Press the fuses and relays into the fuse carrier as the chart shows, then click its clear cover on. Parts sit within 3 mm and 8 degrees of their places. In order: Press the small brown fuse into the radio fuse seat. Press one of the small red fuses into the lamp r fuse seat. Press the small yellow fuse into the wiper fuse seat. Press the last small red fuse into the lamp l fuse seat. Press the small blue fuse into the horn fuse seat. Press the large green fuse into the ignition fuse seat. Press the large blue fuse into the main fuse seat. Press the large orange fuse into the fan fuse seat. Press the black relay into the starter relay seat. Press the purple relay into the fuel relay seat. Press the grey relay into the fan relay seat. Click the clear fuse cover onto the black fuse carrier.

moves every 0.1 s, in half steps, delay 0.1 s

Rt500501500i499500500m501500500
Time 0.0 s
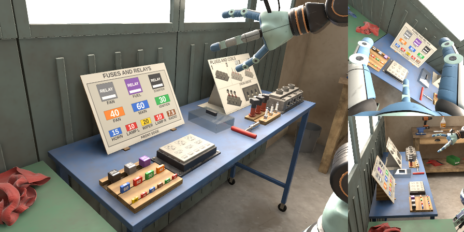C522 R535519420420537548550498586142t500418647i571541647m429541647e656508343

R497506501502498497500t500512500i490494500m510494500
R493514500502494492500
R487524499504488489500t500511499i491495499m509495499
R480530498506484485500t500507499i491495499m509495499
R478538499507480481500t500506500i490495500m510495500
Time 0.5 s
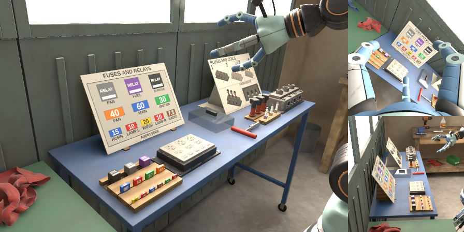C522 R532524420420542543543491590119t500432646i558534647m442534647e651505342

R474544501509476477500t500505500i490494500m510494500
R470548499510476475500t500506500i489494500m511494500
R471548497510476475500t500507500i490494500m510494500
R473548498510476475500t500508500i490494500m510494500
R470548499510474475500t500508500i490494500m510494500
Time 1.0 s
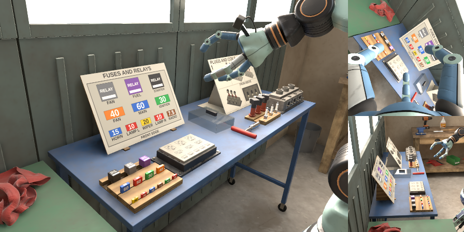C522 R525537419423557530519476595089t500442647i543525647m457525647e641498348

R470548499510474475500t500508500i490494500m510494500
R470548499510476475500t500509500i490494500m510494500
R471548497510476475500t500510500i490494500m510494500
R471548497510476475500t500512500i490494500m510494500
R470548499511476474500t500512500i489494500m511494500
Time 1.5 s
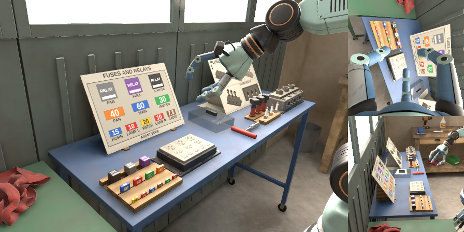C522 R517551419433572519490466594057t500457647i529517647m471517647e631492360

R470548499511476474500t500512500i489494500m511494500
R470548499510476475500t500512500i490494500m510494500
R471548497510476475500t500512500i495497500m505497500
R471548497510478475500t500512500i496498500m504498500
R470548499510476475500t500502500i497498499m503498499
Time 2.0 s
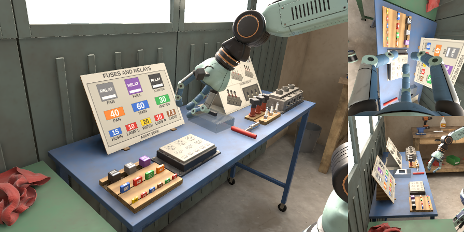C522 R510564418448585513462463585027t500475647i517510647m483510647e616489373

R470548499510476475500t500510495i483490491m517490491
R470548499510476475500t500505500i499499500m501499500
R473544498508478479500t500512496i489494494m511494494
R479536497506482482500t500517492i482490487m518490487
R485526498505488487500t500498502i506504503m494504503
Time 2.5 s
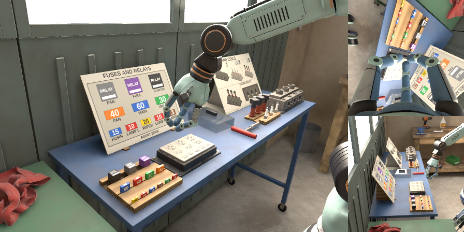C522 R503576418465593511438468571000t500489642i506502641m494502641e600489381

R489520498506490490500
R491514499504494493500
R493508500502496497500
hold
Ri501500500m499500500
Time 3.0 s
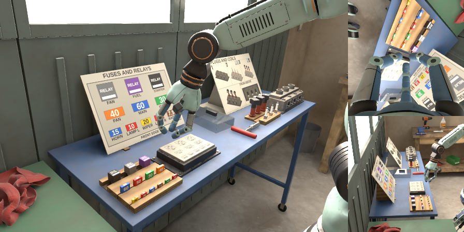C522 R501580418470595512432470567019t500482647i515509647m485509647e596490383

hold
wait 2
R495494493
R487490486499500497500
R477500475497500494500
R470518469494500487500
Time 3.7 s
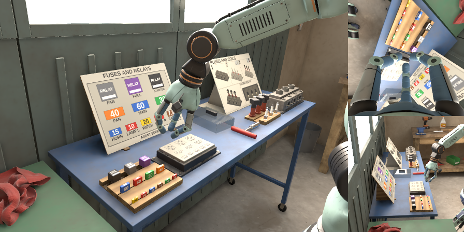C522 R499579416471595512432471567020t500482647i515509647m485509647e593490384

R473550471491500479500
R481578480487500474500
R489592491487500474500
R493592496487500474500
R495584497489502475500
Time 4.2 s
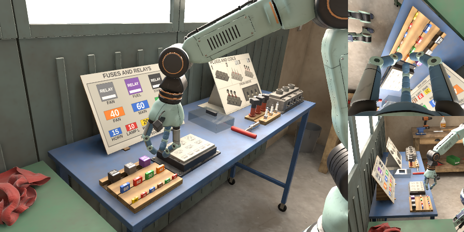C522 R494596410492600502428492569020t500482647i515509647m485509647e572497390

R498572499490502481500
R500556500494500490500
R500540500498500496500
R500524500
R500514500
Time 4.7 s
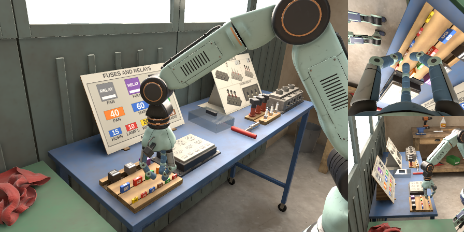C522 R494612410504600496428506569020t500482647i515509647m485509647e561503393

hold
R500502500
hold
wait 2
R500512500
R500522500t500506500i496498500m504498500
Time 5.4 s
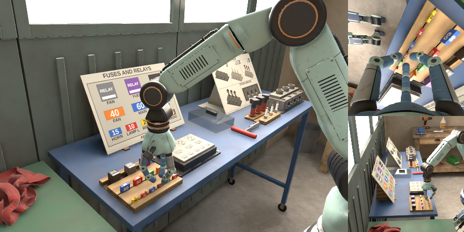C522 R494614410504600496428505569020t500482647i515509647m485509647e561504393

R500522500501500498500
R500514500t500506500i496498500m504498500
R500508500t500506500i495497500m505497500
R500504500t500502500
R500504500t500504498i496497498m504497498
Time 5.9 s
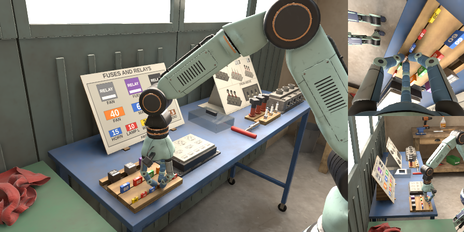C522 R494618410504600496428506569009t500488648i511507647m489507647e559505394

Rt500511493i488492491m512492491
R500506500t500518489i481488485m520487485
R500506500t500520488i481487485m520486485
R500504500i484487487m516487487
Rm515486488
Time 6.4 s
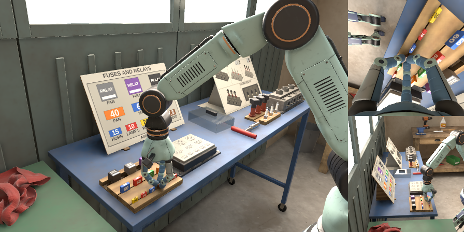C522 R494618410504600496428506569002t500490646i506506644m494506644e558506394

R500498500i485486488
R500488500
R501474503
R505462507
R517456523i486485488m514485488
R531454543
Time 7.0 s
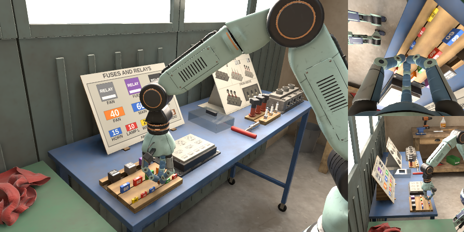C522 R495612411504600496428506569002t500490646i506506644m494506644e563503393

R546462564
R560474581
R565486588
R565494591500500500500i487485488m513484488
R566500589
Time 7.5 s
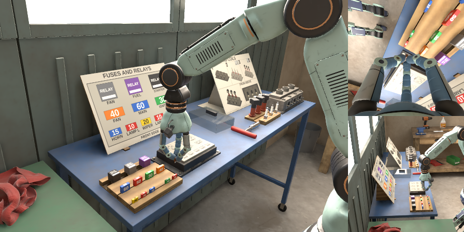C522 R509605431504600496428506569002t500490646i506506644m494506644e572499397

R565500591
R565500591
R565500588501500498500
R557500577t500520488i488484489m512484489
R549500567
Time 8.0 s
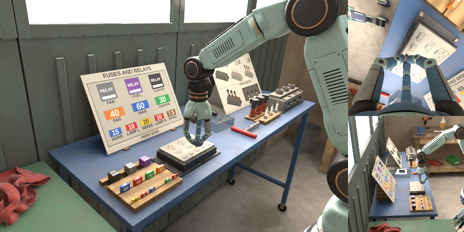C522 R527605455504600496428506569002t500490646i506505644m494505644e576499403

R535502548
R525502533
R514504520
R505506507
R501504503i489484489m511483489
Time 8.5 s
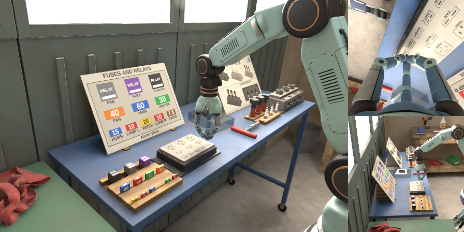C522 R535605465504600496428506569002t500490646i506505644m494505644e576500407

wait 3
Rt500521487i490484490m510483489
hold
hold
R499508502
R499516506502500501500
R500516504i491484491m509483490
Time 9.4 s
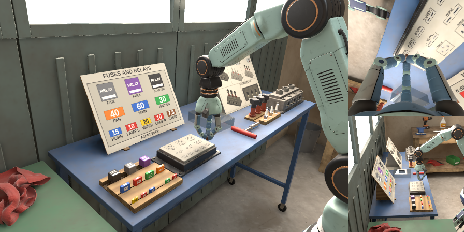C522 R534607465504600497428506569002t500489646i506505644m494505644e576501408

R499512502
R500512500
R500512500
R500514500
R501516498
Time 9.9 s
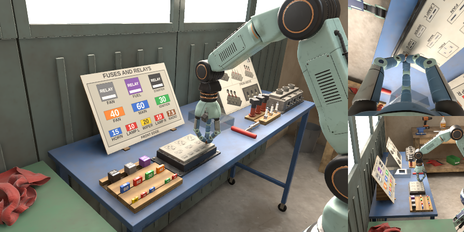C522 R534610466504600497428505569002t500489646i506505644m494505644e575501409

R501516498t500522486i492483491m508483491
hold
hold
hold
hold
R501516498t500526482i487481486m513480486
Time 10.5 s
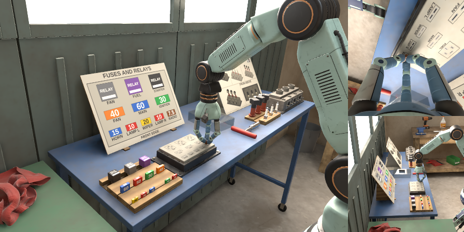C522 R534610466504600498428504569001t500489646i506505644m494505644e575502409

R501518498t500527482i486480486m514480485
R501520498t500524485i476485479m524485479
R501522498
hold
hold
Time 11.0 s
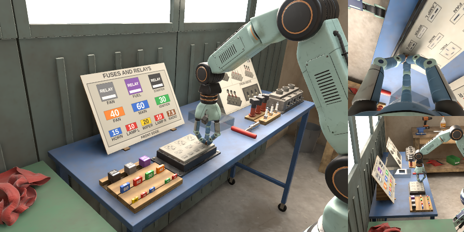C522 R534612466504600497428505569001t500490645i505506644m495506644e574502409

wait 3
R500502500
R500494500
R500494500
R500494500
hold
hold
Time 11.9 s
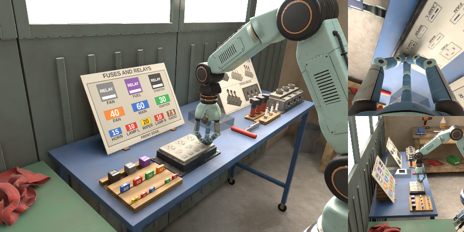C522 R534611466504600497428505570001t500490646i505506644m495506644e575502409

hold
R498496499
R498498499t500518489i482487485m518487485
Rt500506497i493495496m507495496
R500498500t500499500i501501500m499501500
Rt500497500i503502500m498502500
R500500500t500496500i504502500m496502500
hold
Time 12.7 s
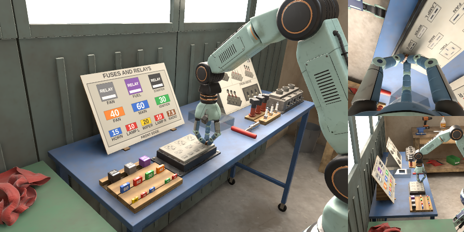C522 R534611466504600497428505569008t500486646i508507644m492508644e575502409

Ri502501500m498501500
Rt500498500i503501501m497501501
R498498499t500498500i504501501m496501501
R496488495i505501502m495501502
R492478486
R481476468t500499500
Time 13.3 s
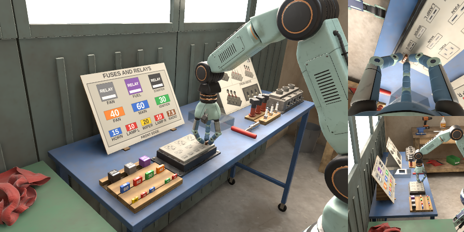C522 R534610465504600497428505570017t500483646i513509646m487509646e575501408

R466480451
R452486431i501500500m499500500
R446490418
R441494413
R441498413497498501500
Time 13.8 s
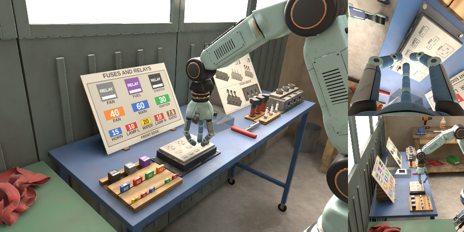C522 R523605448504600498428505570019t500482646i515509646m485509646e575498400

R442504411
R445508415
R449514424
R458520437
R470526455
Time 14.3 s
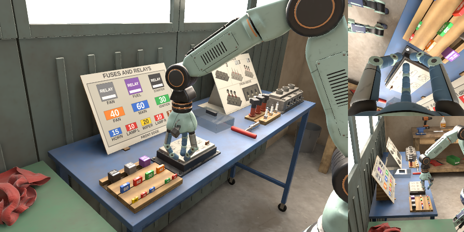C522 R508607426504600497428505569020t500482646i515509646m485509646e570499395

R483528474
R493522489
R498514496
R500508500
hold
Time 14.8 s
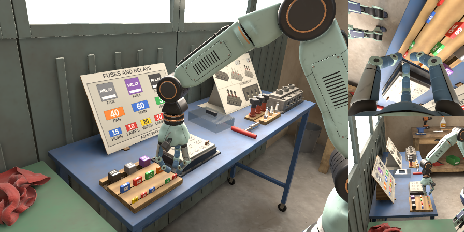C522 R504613421504600496428505569020t500482646i515509646m485509646e567501396

hold
hold
hold
R499512502
R499524502t500504500i496497500m504497500
R500524500
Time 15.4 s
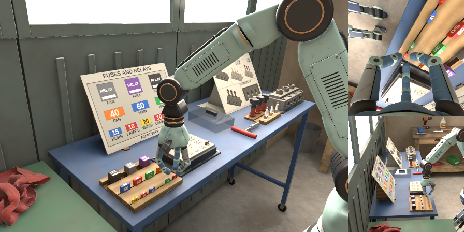C522 R504616421504600496428506569018t500483646i515509646m485509646e566502396

R500516500
Rt500504500i496498500m504498500
R500504500t500504500i496498500m504498500
Rt500502500i496498500m504498500
R500504500t500503498i496497497m504497497
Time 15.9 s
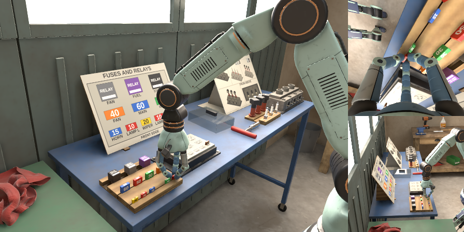C522 R504618421504600496428505569008t500487647i510506647m490506647e564503397

R500506500t500510494i488492491m512492491
R500506500t500517490i481487485m519488485
R500506500t500518490i481487486m519487486
Ri483487487m517487487
R500496500i482488486m518488486
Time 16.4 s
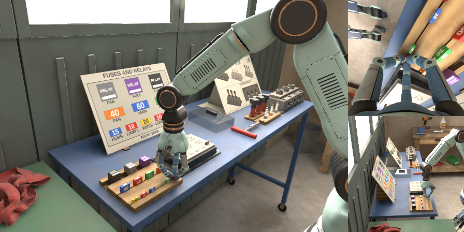C522 R504619421504600496428505569001t500489645i506505644m495505644e564503397

R502486501
R502476501
R504468505
R511460518
R518456533
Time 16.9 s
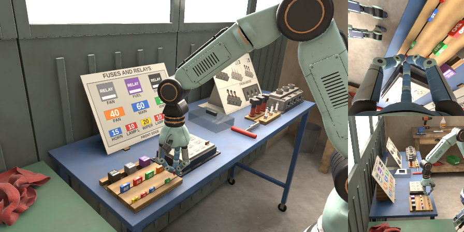C522 R505612423504600496428505569001t500489645i506505644m495505644e568500396

R532460553
R542470568
R548484576
R550492577
R550498577
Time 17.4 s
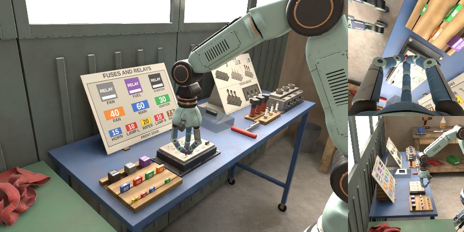C522 R517605440504600496428505569001t500489645i506505644m495505644e574498399

R548500576
R542502571
R536502558502502501500
R527502541
R520500530
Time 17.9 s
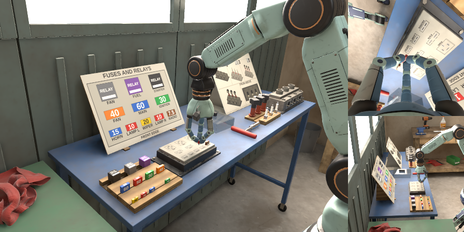C522 R528605457503600496428505569001t500489645i506505644m495505644e576499404

R509504517
R503506506
R502504501501500498500
hold
hold
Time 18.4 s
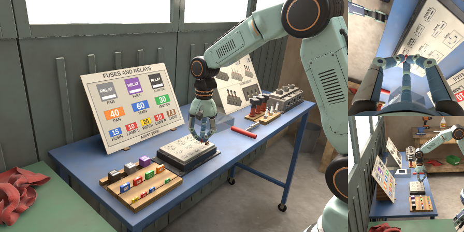C522 R529606460504600497428505569001t500489645i506505644m495505644e575500405

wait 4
R498508499
R497516501
R497516501
R500514500
R501512498
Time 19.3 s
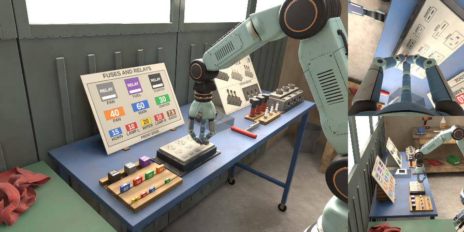C522 R529609460504600497428505569001t500489645i506505644m495505644e574501406

R500512500
R500512500
R500514500
R500514500
hold
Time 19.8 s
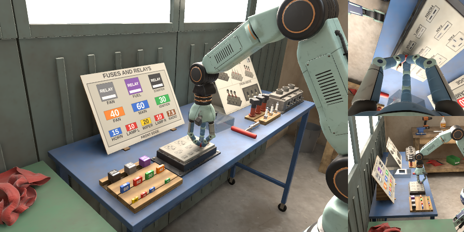C522 R529611460504600497428505569001t500489645i506505644m495505644e573501407

hold
hold
hold
R500510500t500519489i479486483m521486483
R500512500t500521487i477485480m523485480
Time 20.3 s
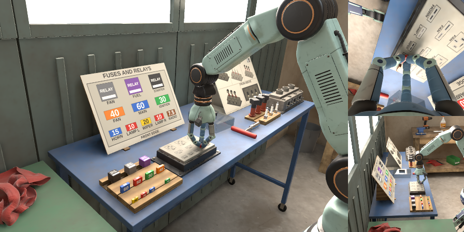C522 R529612460504600497428505569001t500489645i505505644m495505644e573502407

R500514500t500522486i476484479m524484479
R500514500
R500514500
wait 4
R500504500
R500494500
R500494500
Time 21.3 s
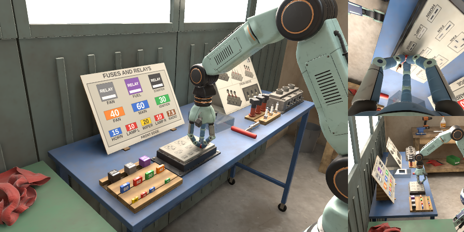C522 R529612460504600497428505569001t500490645i505505644m495505644e573502407

hold
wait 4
R498500499t500516490i481487485m519487485
Rt500506497i493495496m507495496
Rt500499500i501501500m499501500
R500500500t500497500i503502500m498502500
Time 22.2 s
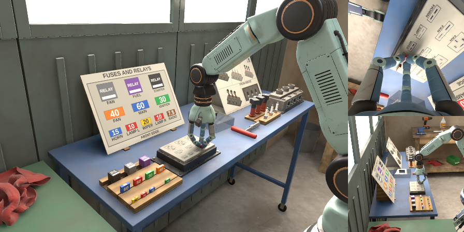C522 R529611460504600497428505569003t500488645i506506645m494506645e573502407

R500500500t500497500i503502500m497502500
hold
hold
Ri504501501m496501501
R500498500t500498500i505501501m495501501
R498488496t500498501i505501501m495501501
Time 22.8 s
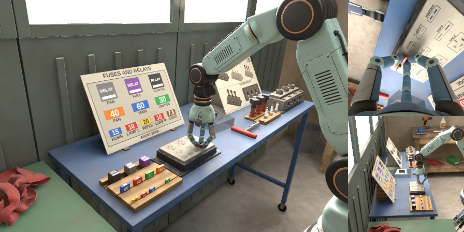C522 R529611460504600497428505569011t500485645i510508645m490508645e573502407

R491478488t500498501i504501501m496501501
R478476471t500498501
R464480454
R453486438
R445492427
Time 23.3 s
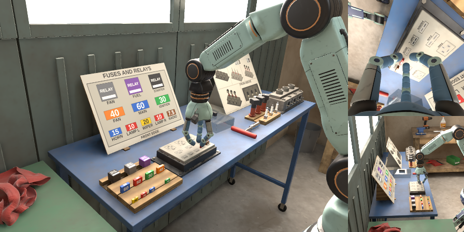C522 R523606452504600497428505569019t500482646i515509646m485509646e574500402

R442496420
R440498419
R438500420
R439502421
R439500421
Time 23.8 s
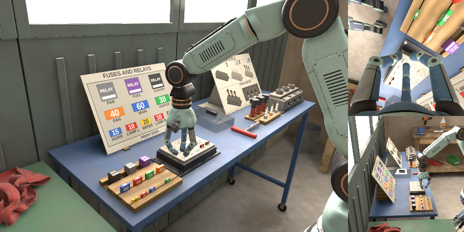C522 R506606431504600497428505570019t500482646i515509646m485509646e569500397

R440500419
R439500421
R439502421
R439504421
R441508422499498502500
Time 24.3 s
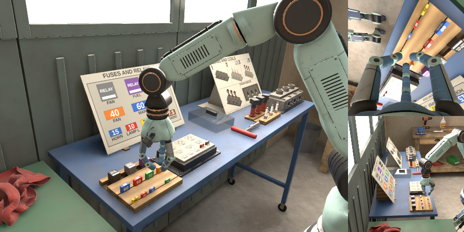C522 R490606409504600497428505570019t500482646i515509646m485509646e560504392

R449514432
R459520444
R469526461
R482526478
R492522491
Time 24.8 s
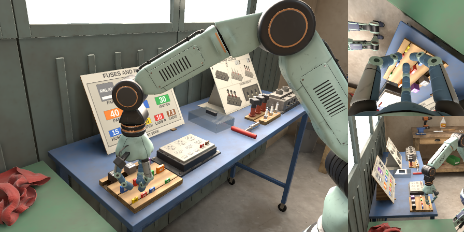C522 R478611394504600497428505569019t500482646i515509646m485509646e552509388

R498514496
R500506500
hold
hold
hold
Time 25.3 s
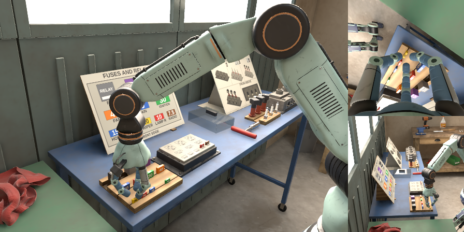C522 R478613393503600496428505569019t500482646i515509646m485509646e551510388

hold
R501512498501502498500
R501524498t500505500i497498500m503498500
R501524498500502500500
R500516500t500505500
R500508500t500505500i497498500m503498500
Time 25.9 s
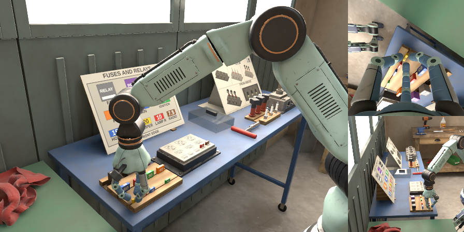C522 R478617393504600496429505570013t500486646i513508646m487508646e549511388

Rt500505500i497498500m503498500
R500502500t500499500i497498500m503498500
R500504500t500504497i496497497m504497497
R500506500t500512493i487492491m513492491
R500504500t500519489i481488485m520488485
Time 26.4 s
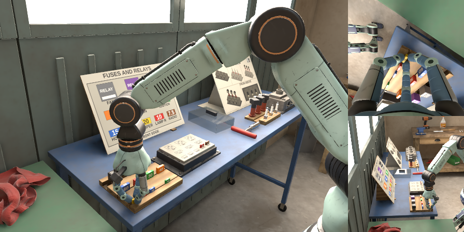C522 R478618393504600496429505570007t500488646i510506646m490506646e549511388

R500504500t500519489i482488487m518487487
Ri485488489m515487489
R500496500i486487489m513487489
R500486500
R501474503
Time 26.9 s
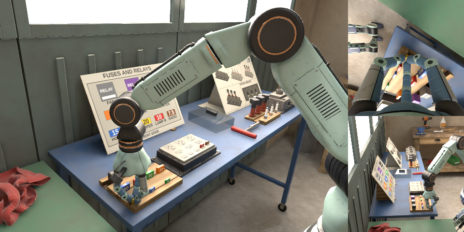C522 R478618393504600496429505570002t500490645i506506644m495506644e550511388

R505464507
R516458521
R529456538i487486489m512486489
R544462560
R556472576
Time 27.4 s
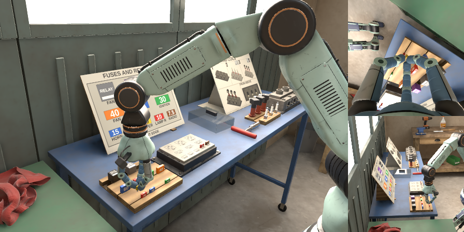C522 R482608399503600496429505570002t500490646i506506644m494506644e558505390

R562484582
R562492584i488485489m512485489
R563498587
R564500585
R564500585501498498500
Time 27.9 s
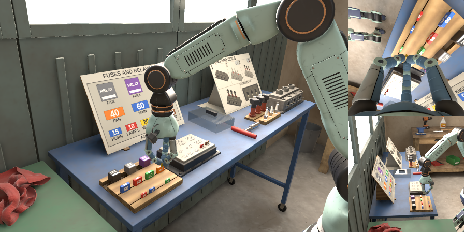C522 R499605422503600496429505570002t500490646i506505644m494505644e568500396

R563500583t500519489i488485490m511485490
R562500584
R561500583
R555500573
R546500561i489485490m510485490
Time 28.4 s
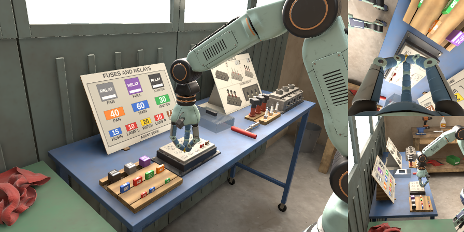C522 R516605444504600496428505569001t500489646i506505644m494505644e573499401

R534500545
R523502532
R512504519
R505506507t500520488i490485490m509485490
hold
